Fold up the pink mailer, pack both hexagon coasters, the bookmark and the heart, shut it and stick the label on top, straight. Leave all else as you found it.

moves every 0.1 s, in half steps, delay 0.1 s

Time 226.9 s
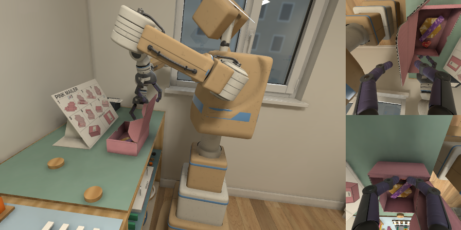C522 R459608485496597476599501487015t500483643i500515644e495520540 L478564449517593532402514512049t500533645i500468647e476494372

L423488511
L423486511
L426494511
L429502508
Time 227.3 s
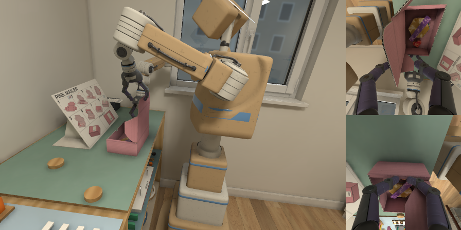C522 R459608485496597476599501487015t500483643i500515644e495520541 L464563451518593532402515513050t500533645i500466647e476494379

L434508508
L437510508i500502500
L444514507501498504500
L450518505i500504499
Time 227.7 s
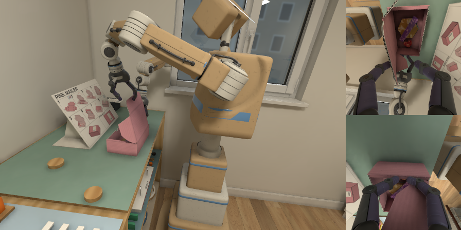C522 R459608485496597476599501487015t500483643i500515644e495520541 L448565453518593532402515513052t500533645i500464647e477495390

L460526504501500507500
L466534504500500508500i500507499
L473542503501500510500
L482548501502498509500i500507500
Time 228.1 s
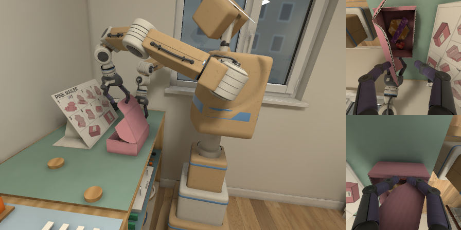C522 R459608485496597476599501487015t500483643i500515644e495520540 L440570454515593532401511513052t500533645i500464646e477499397

L493554498502498509500
L503556497500500508500i500508500
L516554496501500510500
L523548495501500510500i500506500
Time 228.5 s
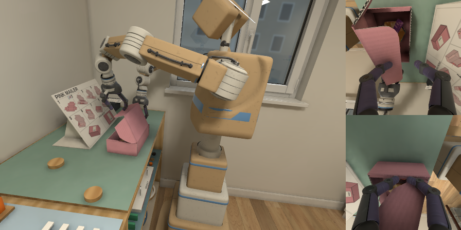C522 R459608485496597476599501487015t500483643i500515644e495520540 L439580454511594533401506513046t500533645i500470646e475504395

L520528495i500500501
L514510498i500496502
Li500494502
L507504499i500493502
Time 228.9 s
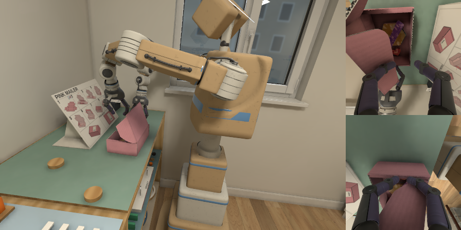C522 R459608485496597476599501487015t500483643i500515644e495520541 L441585454508594533401503513042t500533645i500475646e473507390

Li500492501
Li500492501
Li500492501
Li500493501
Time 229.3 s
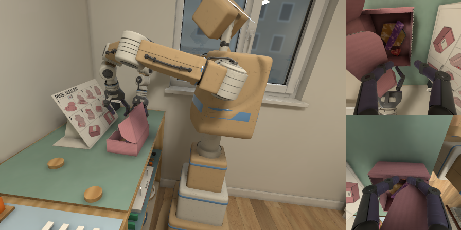C522 R459608485496597476599501487015t500483643i500515644e495520541 L441586454507594533401503513046t500533645i500470647e473507390

Li500494500
Li500494500
hold
hold
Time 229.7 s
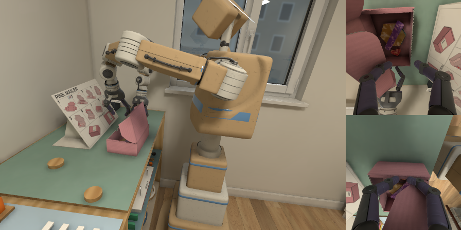C522 R459608485496597476599501487015t500483643i500515644e495520541 L441586454507594533401503513050t500533645i500466647e473507390

Li500497500
L504482499500500497500
L499450499499500493500i500498501
L507424499i500499501
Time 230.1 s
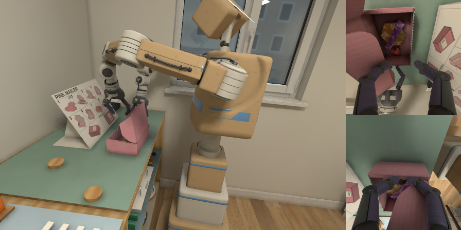C522 R459608485496597476599501487015t500483643i500515644e495520541 L441585454508594533401504513051t500533645i500465646e473507390

L531418496500500497500i500500501
L559426490i500501500
L577440487i500501500
L587456486i500501500
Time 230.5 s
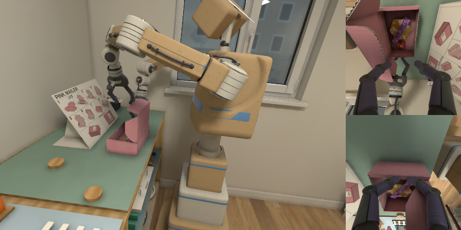C522 R459608485496597476599501487016t500483643i500515644e495520541 L448568453510594533401506513050t500533645i500466647e475498387

L591464484
L574464465501490499500
L536466432506470497500i500499500
L505480401512450495500
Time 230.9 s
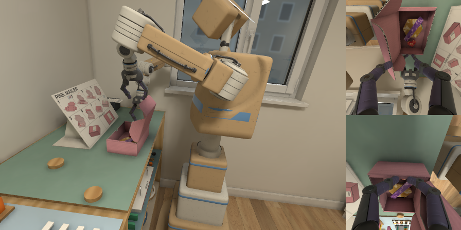C522 R459608485496597476599501487016t500483643i500515644e495520541 L463560448507593535400505508049t500533645i500467647e476494375

L495504391519440488500e523542350
L504526391525436483500e537562345
L516544404528438480500i500501500e552574355
L525558415528436477500
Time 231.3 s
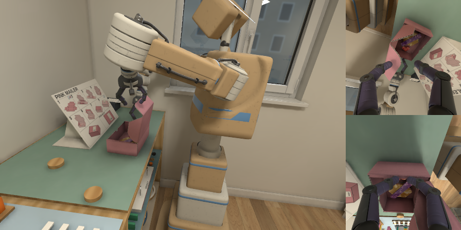C522 R459608485496597476599501487016t500483643i500515644e495520541 L463562428497587549406515468050t500533645i500467647e481501346

L532568422525436474500
L530558440519448480500
L518532470510472488500
hold
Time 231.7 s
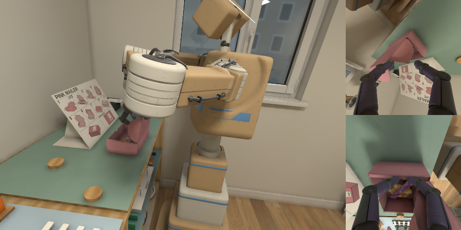C522 R459608485496597476599501487016t500483643i500515644e495520541 L469574414487579559429534438049t500533645i500467647e496516323

hold
hold
hold
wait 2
L500498500
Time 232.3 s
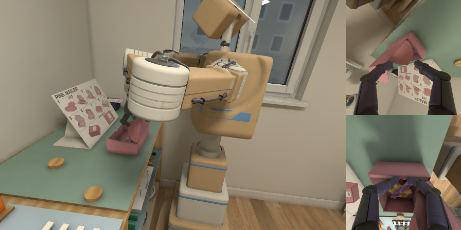C522 R459608485496597476599501487016t500483643i500515644e495520540 L469575414487579560430535438049t500533645i500467647e497517321

hold
L501498501
hold
L503498503500500503500
L514506509498506513500
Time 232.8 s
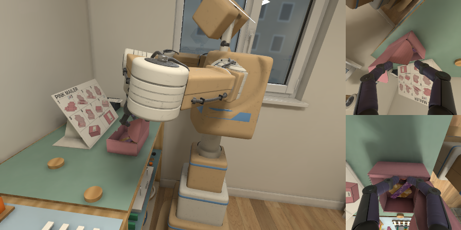C522 R459608485496597476599501487016t500483643i500515644e495520540 L469575414487579560430535438049t500533645i500467647e497517321

L525518521499514523500
L524532538499514520500
L513542550
L500538551498508507500
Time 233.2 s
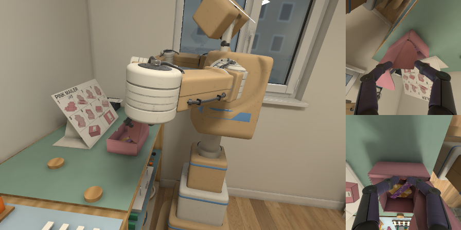C522 R459608485496597476599501487016t500483643i500515644e495520541 L472580419483578560422526443049t500533645i500468647e495520323

L495530545497514511500
L491514538496522517500
L489504532495524518500t500500501
L486498532495520513500
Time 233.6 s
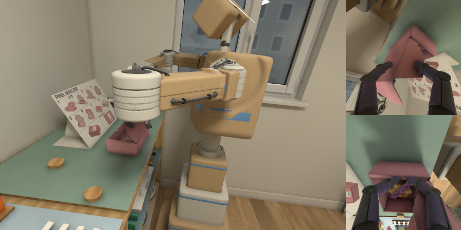C522 R459608485496597476599501487016t500483643i500515644e495520540 L470585427483578560416520450049t500533645i500468647e487524331

L483496532497514503500
L475500526498506491500
L467504517497498481500e482492530
L463508510498494477500e482494527
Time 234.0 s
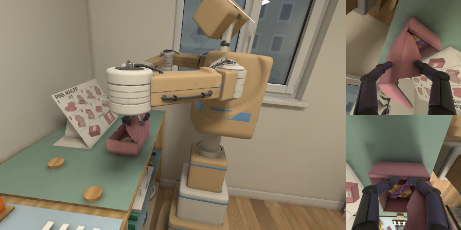C522 R459608485496597476599501487016t500483643i500515644e495520540 L465586433489580559411518459049t500533646i500468647e482523338

L461510508500494476500
L464516505498496477500
L466516507497496479500
L467520506497496479500t500500499i500501499
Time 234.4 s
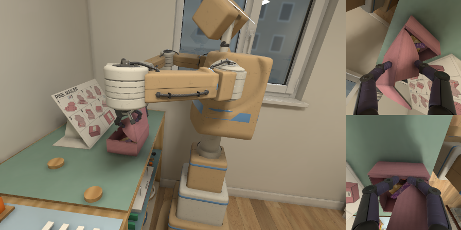C522 R459608485496597476599501487016t500483643i500516644e495521541 L458589434500581558416532456050t500533646i500466647e479523343

L467522506497498479500i500502499
L469526504498500483500
L473530503496504487500i500502500
L476532500498508491500t500494500i500509499
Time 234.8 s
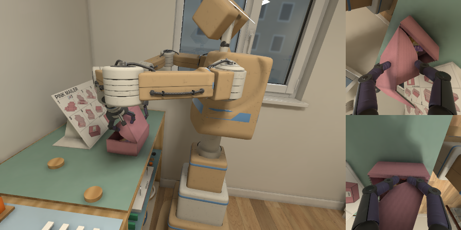C522 R459608485496597476599501487016t500483643i500516644e495521541 L452593435511581557422542454053t500534646i500464646e476524351

L477530499499510493500t500489498i500519497
L486520499t500485496i500527493
L496510498t500493498i500518496
L501502499500500503500t500498501i500509499
